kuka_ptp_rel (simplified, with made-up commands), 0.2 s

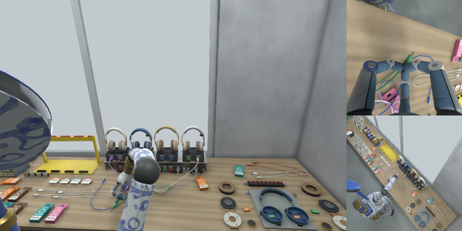R joints 40 29 59 101 1 74 -52, 423 125 66, -30 36 -88, 39 89 23, 2, tips 0 -11 132, 7 3 131, -6 6 133. Torso joints 326. Base. Camera -312 -239 784, 94 8 -33, 7 -100 -4

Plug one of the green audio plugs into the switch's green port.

PTP_REL {A1 4.74, A2 -1.08, A3 -1.37, A4 -1.18, A5 3.72, A6 -1.75, A7 5.62}
GRIP(0.0)
